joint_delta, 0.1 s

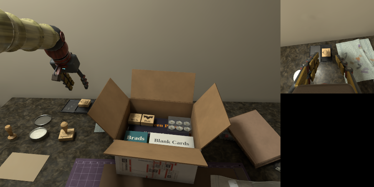R joints 40 55 10 43 -6 44 13, 737 -626 162, 31 -35 -88, -76 -65 0, 58. Torso joints 148. Camera -14 -305 587, 62 -58 -52, -68 -73 0

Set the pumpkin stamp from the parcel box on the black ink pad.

R500499498500500509500500
